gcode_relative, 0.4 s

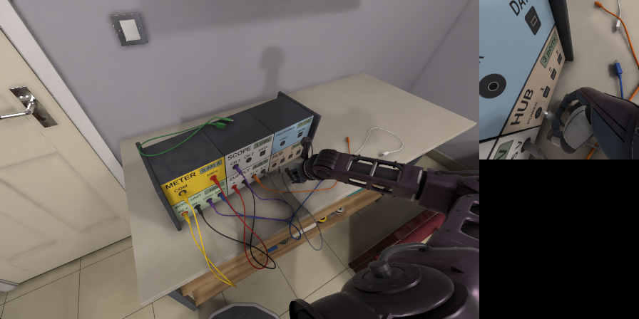R 468 -321 838, 50 66 -56, 25 -73 -64, 1, tips 18 29 91, 18 47 93, 5 38 53, -8 37 47, -18 35 42. Base. Head -22 47. Camera 124 -33 1362, 64 -25 -73, -37 -93 0

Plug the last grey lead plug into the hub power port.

G91 G1 X2.5 Y-0.1 Z-0.2 A0.0 B0.0 C0.0 S0.0
